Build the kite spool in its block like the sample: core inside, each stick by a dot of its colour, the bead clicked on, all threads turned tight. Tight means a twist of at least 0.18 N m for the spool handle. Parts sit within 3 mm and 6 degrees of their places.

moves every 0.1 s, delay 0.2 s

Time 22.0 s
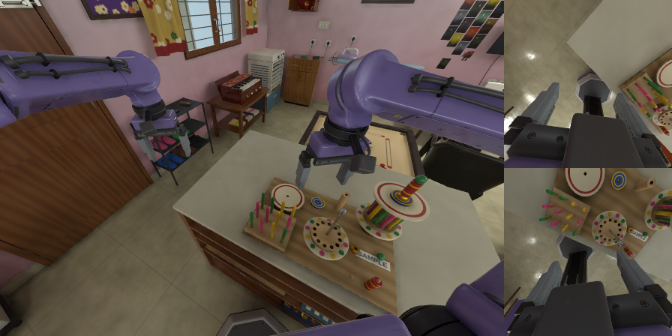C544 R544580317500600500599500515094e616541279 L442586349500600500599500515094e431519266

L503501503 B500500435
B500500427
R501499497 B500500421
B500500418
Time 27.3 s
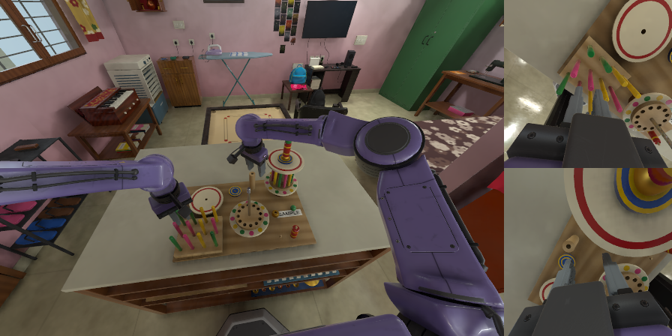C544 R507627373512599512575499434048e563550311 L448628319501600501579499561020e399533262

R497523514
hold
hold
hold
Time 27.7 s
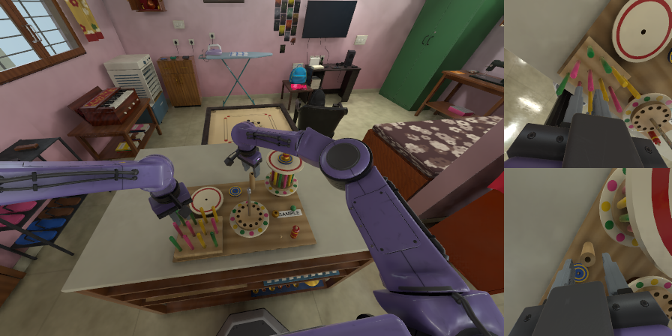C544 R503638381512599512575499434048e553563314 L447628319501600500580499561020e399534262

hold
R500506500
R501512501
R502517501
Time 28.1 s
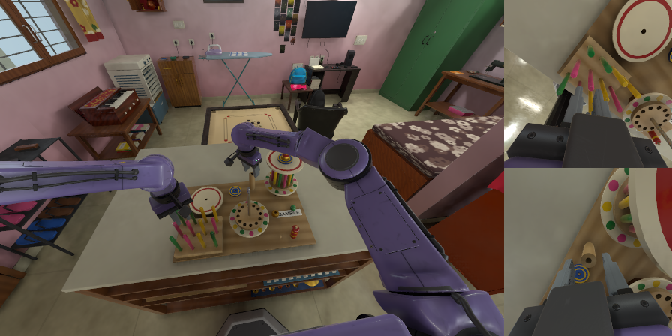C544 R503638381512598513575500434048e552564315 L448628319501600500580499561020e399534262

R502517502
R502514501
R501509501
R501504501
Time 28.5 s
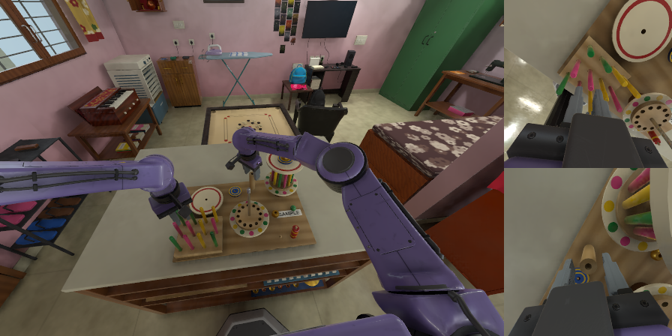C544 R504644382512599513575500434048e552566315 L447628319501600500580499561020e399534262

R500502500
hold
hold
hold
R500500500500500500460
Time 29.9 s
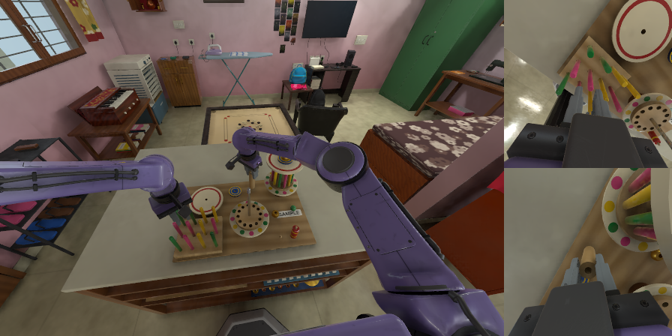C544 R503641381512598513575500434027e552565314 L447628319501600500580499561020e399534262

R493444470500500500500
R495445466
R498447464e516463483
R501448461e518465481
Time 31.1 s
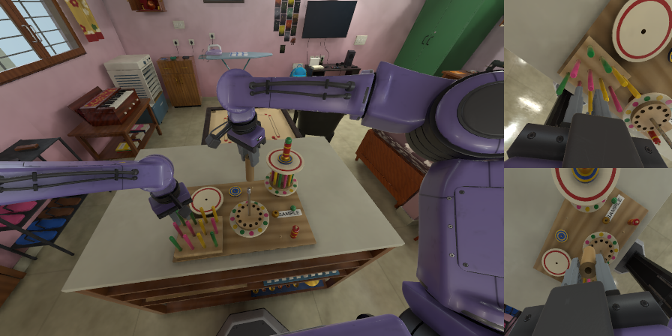C544 R502588345511598514575501434027e569528296 L447628319501600500579499561020e399534262

R496500481
R497506491
hold
hold
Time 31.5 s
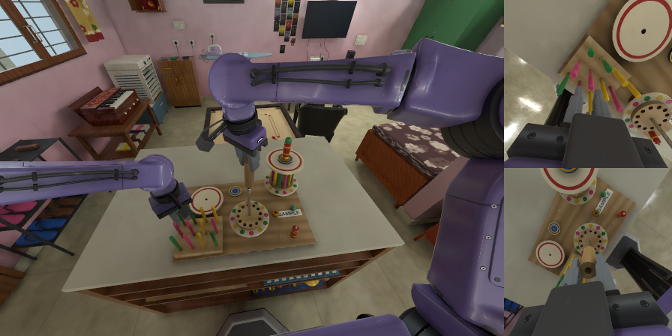C544 R502582333511598514575500434027e571523290 L447628319501600500580499561020e399534263

hold
hold
R499502500
R499504500
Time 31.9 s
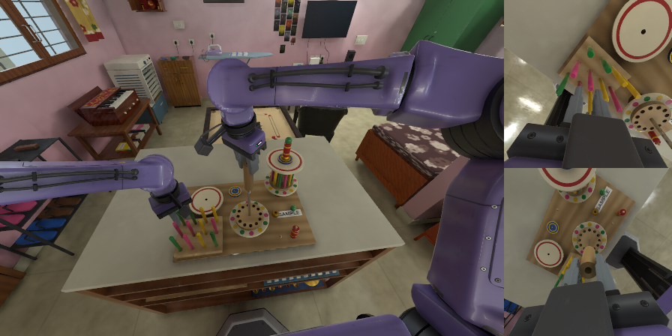C544 R501583332512598513575500434027e571523290 L447628319501600500579499561020e399534262

R499506500
R500507500
R500509500
R501513500
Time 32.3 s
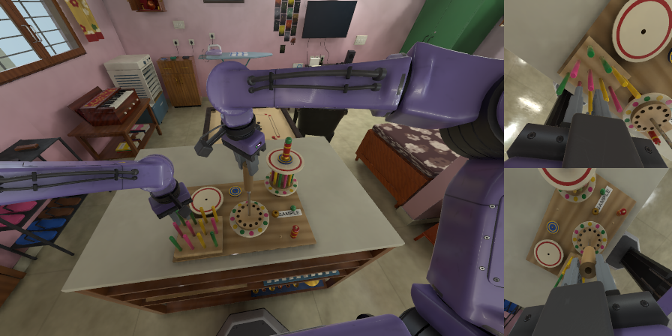C544 R501584332512598513575500434027e571523290 L447628319501600500580499561020e399534262

R500525499e503508509
R500538499e503512513
R500547500e501515516
R500550501e499515515
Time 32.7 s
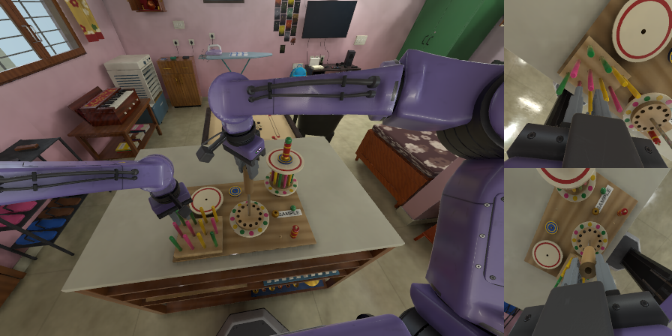C544 R501589332512598513575500434027e571524292 L447628319501600500580499561020e399534263

R500550500e497515515
R500550500e495515515
R499549499e494516515
R500547499e494516514
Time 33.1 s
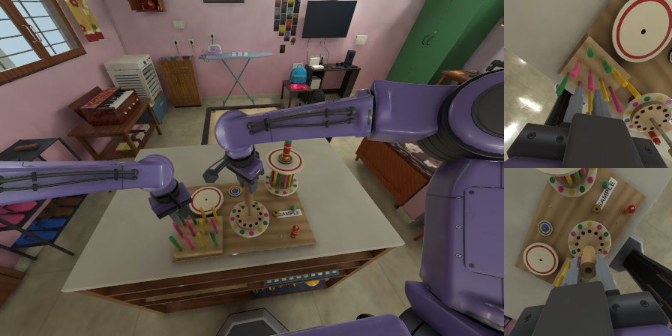C544 R501606332512598513575500434027e571529297 L447628319501600500580499561020e399534262

R500535499
R500521500
hold
hold
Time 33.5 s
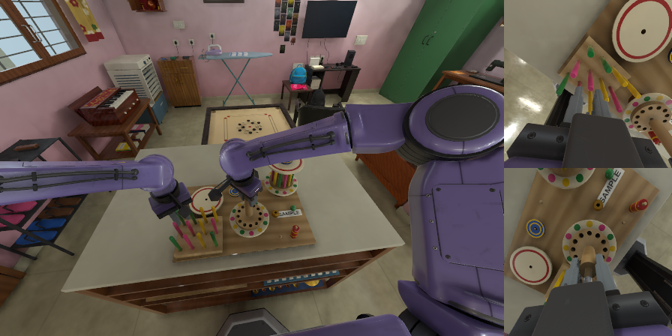C544 R501622332512598513575500434027e568535302 L447628319501600500579499561020e399534262

hold
hold
R500500500500500500521
hold
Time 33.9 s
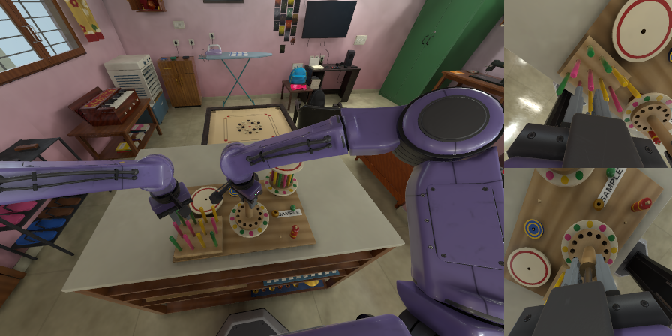C544 R501624332512598514575500434027e568535303 L447628319501600500579499561020e399534262

hold
R500500500
R500497500
R500484500
R499468499e506489491
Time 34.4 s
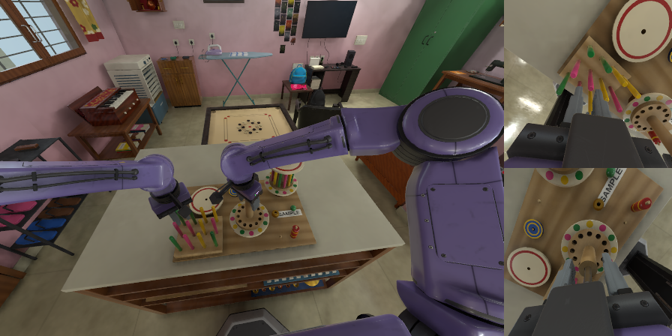C544 R501624332512598514575500434048e568535302 L447628319501600500580499561020e399534262

R499452498e509484486
R500445498e509483484
R505449499e511484484
R512462501499501500500 L502499501
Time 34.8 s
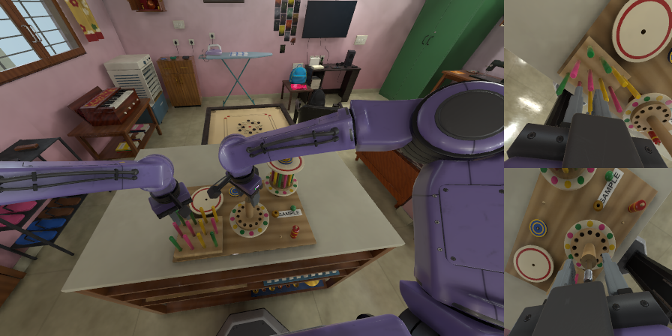C544 R501615332511598514575500434048e570532300 L447628319501600500580499561020e399534262

R524483502499505501500 L510498506
R535501504498511501500 L521496513
R547516505498516502500e535505494 L534496520e527498524
R555522506498519502500e540509494 L542496525e533500529
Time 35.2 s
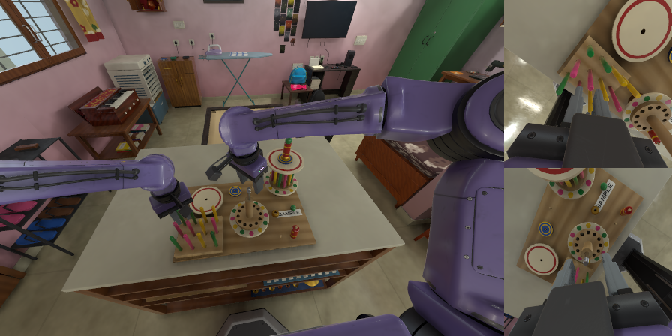C544 R505601332511599513574501433048e575528295 L448628319501600500580499561020e400533263

R559523507498521503500e544512492 L543501527e535505531
R560520508498521503500e543512489 L537507528e533509530
R559517510498521503500e542513487 L525516523500499500500e526513526
R559514512498521502500e541515485 L514524517e518515522
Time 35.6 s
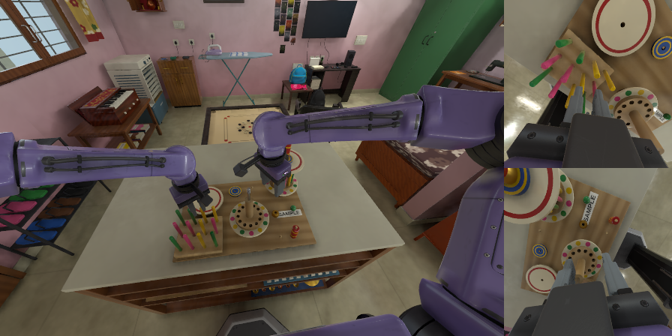C544 R522607334510599509558501419048e588530292 L461627327500600500579500561020e410533272

R559512513498521502500e538517485 L506527510e510514516
R560512515499521502500e536518484 L502526504501500500500e505512512
R560512517499521503500e533519484 L500517501
R560513518499521503500e530520485
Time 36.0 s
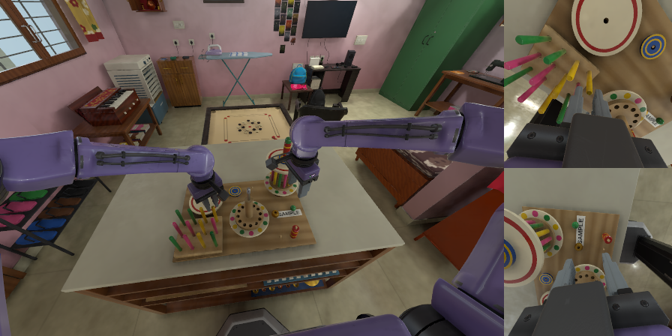C544 R543613338508600504535500406048e603535287 L468634334500600499579500561020e418538281

R558515519499521503500e526521487
R557516520500521503500e523521489
R555518521500521502500e519520491
R551518520501519502500
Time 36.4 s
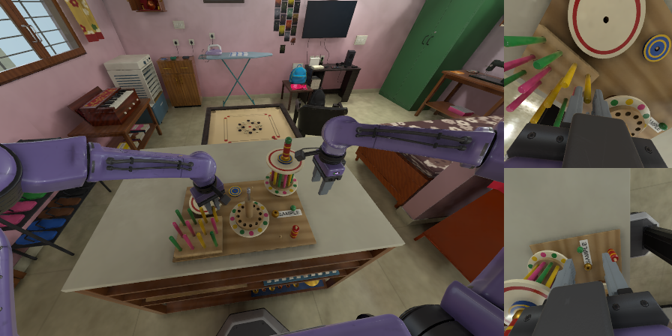C544 R564617344504600500510500401048e614542282 L468638334500600500579500561020e418540282

R543517517501516502500
R532513513501512501500
R518507508
R507503503500503500500
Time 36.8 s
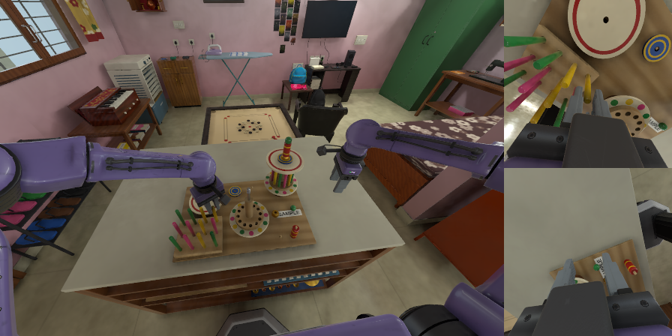C544 R582624351500600500487500401048e620549279 L468638334500600500579500561020e418540282

hold
hold
R500499500
hold
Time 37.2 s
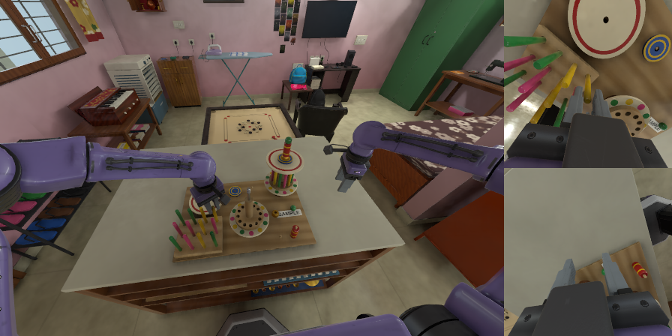C544 R586626353500600500480500402048e621550279 L468638334500600500579500561020e418540282

hold
hold
R499499500
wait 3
L500500500500500500480
hold
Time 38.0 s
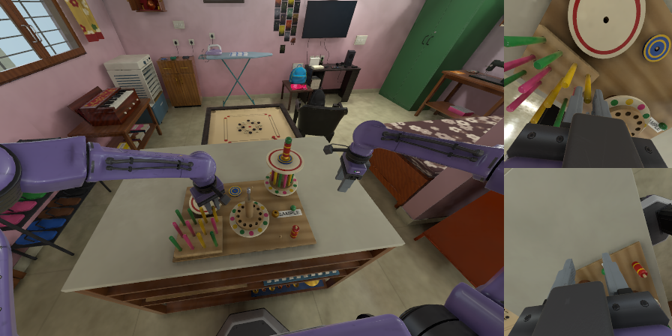C544 R586625353500600500480500402048e621550279 L468638334500600500579500561020e418540282

hold
hold
L500497500
L500483500
L502466499
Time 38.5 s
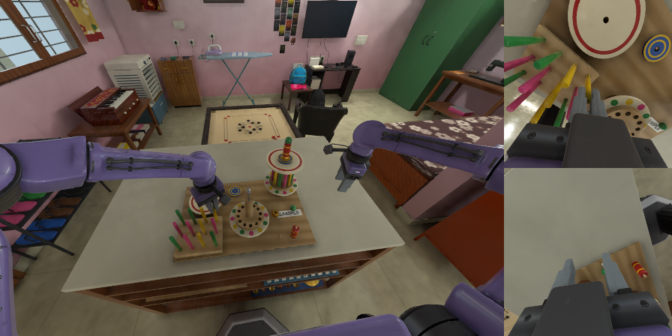C544 R586625353500600500480500402048e621550279 L468638334500600500579500561011e418540282

L509453499
L519451499e508483490
L533459506
L543468513
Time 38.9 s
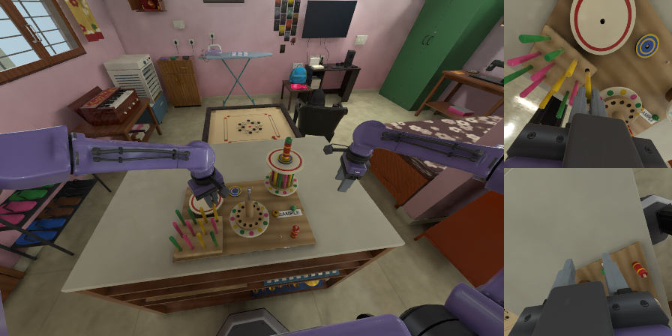C544 R586625353500600500480500402048e621550279 L470627334500600501579499561011e418535279

L551478521
L554483524e545509518
L556485519e545512516
L555485511e543511512
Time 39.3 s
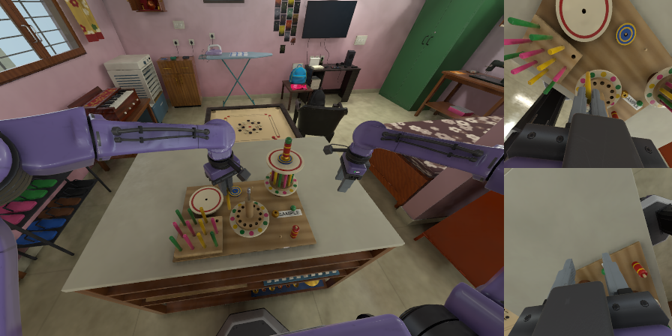C544 R586625353500600500480500402048e621550279 L484616339500600500579500561011e428533280

L550489498
L542496488
L528507485
L516514488
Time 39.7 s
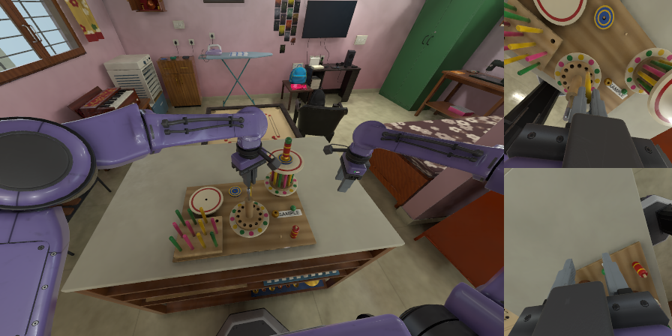C544 R586626353500600500480500402048e621550279 L503611342499600500579500561011e443536285

L506514494
hold
hold
hold
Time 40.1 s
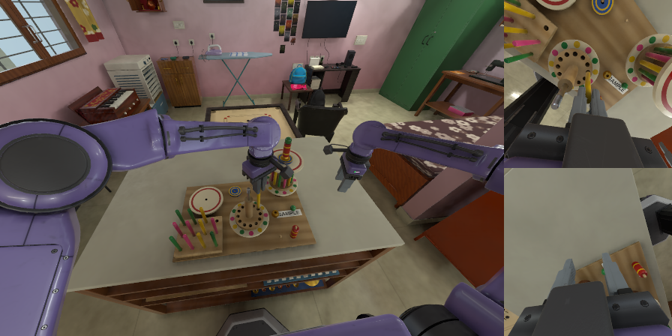C544 R586626353500600500480500402048e621550279 L509615338500600500579500561011e449536285

hold
L499502500
L499505500
L499507500
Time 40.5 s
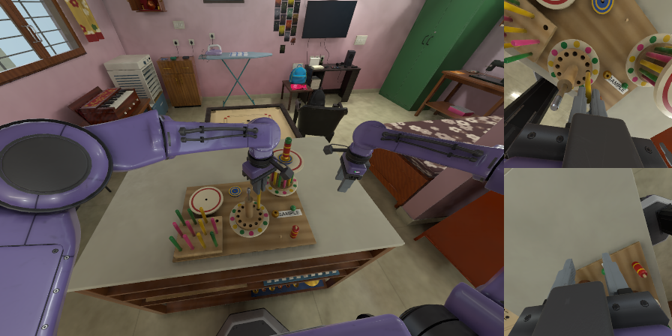C544 R586626353500600500480500402048e621550279 L509615338500600500579500561011e449537285

L499507500
L500509500
L500511500
L500510499
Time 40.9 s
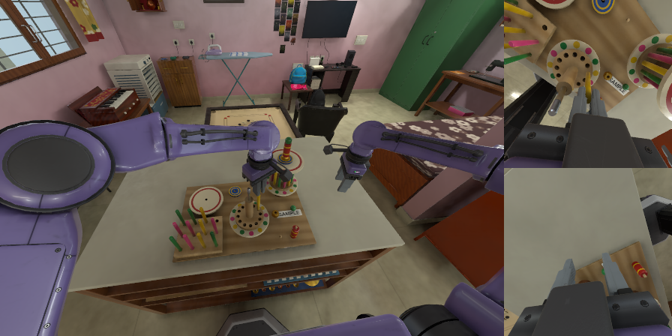C544 R586626353500600500480500402048e621550279 L509617338500600500579500561011e449537285

hold
hold
hold
L500499500500500500510
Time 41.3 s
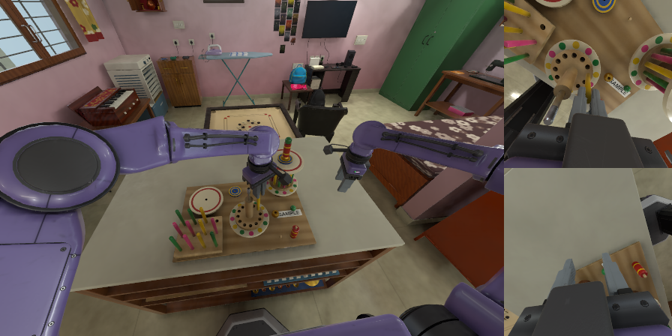C544 R586626353500600500480500402048e621550279 L509621338500600500579500561011e449538286

hold
hold
hold
L500497500500501500500
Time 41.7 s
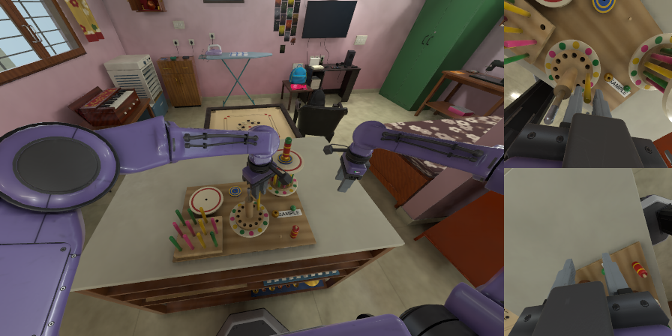C544 R586626353500600500480500402048e621550279 L509620338500600500579500561021e449538286

L499480500500503500500e495496498
L498460499500506500500e492490493
L494446496500510500500e487484489
L488445491500513500500e483481486
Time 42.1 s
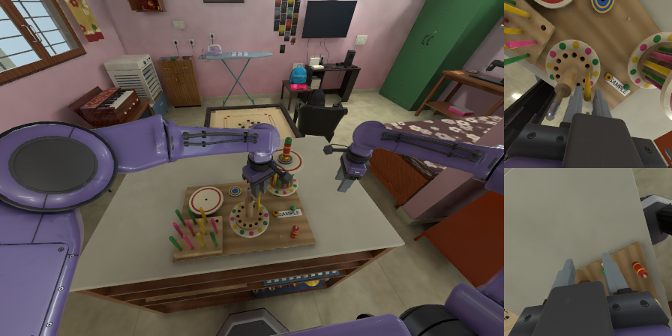C544 R586626353500600500480500402048e621550279 L509617338500600500580500560021e449538286

L478459486500515500500
L468479481499515500500
L458504478499516500500
L452523477499517500500e449500492
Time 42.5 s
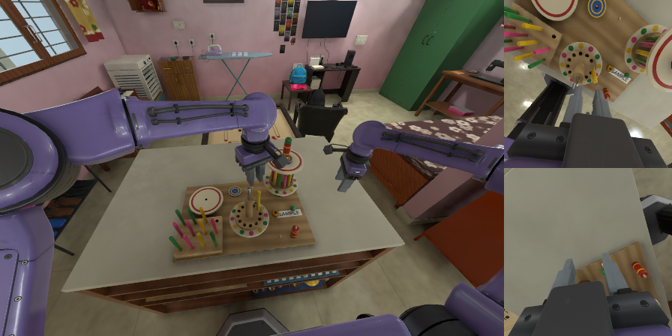C544 R586625353500600500480500402048e621550280 L504600335500600501589499547021e443532281

L450537479500518500500e447509495
L451544481499518500500e450515497
L454548484499516501500e456519498
L457551486499513501500e462521499
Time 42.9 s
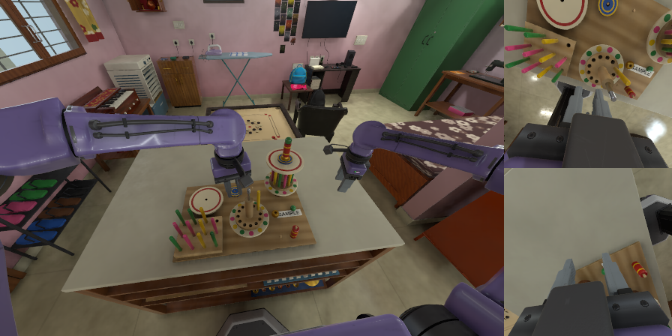C544 R586625353500600500480500402048e621550279 L488607328501600501596499527021e426530278

L462553489e469522501
L468554491500503500500e477521503
L480548494e488518507
L490540497e496515509
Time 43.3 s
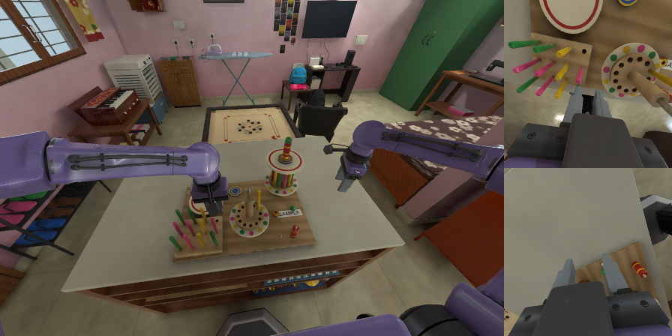C544 R586625353500600500480500402048e621550279 L473625323500600500599500513021e411537277

L498524499
hold
hold
hold
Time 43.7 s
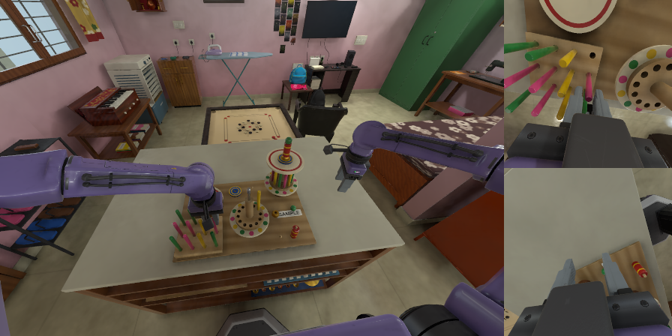C544 R586626353500600500480500402048e621550279 L470638322500600500599500513021e409543279

hold
hold
L500500500500500500479
hold
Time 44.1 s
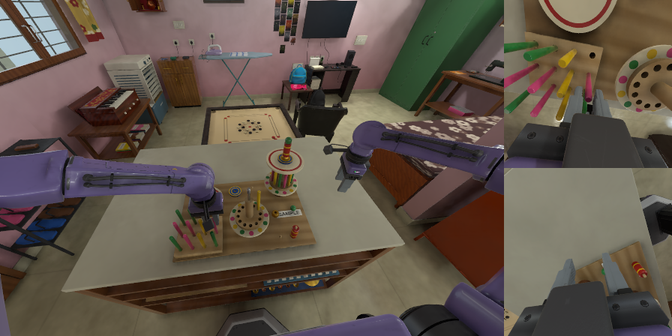C544 R586625353500600500480500402048e621550279 L470638322500600500599500513021e409543280

hold
hold
L500497500
L500481500
L502463500e498485488
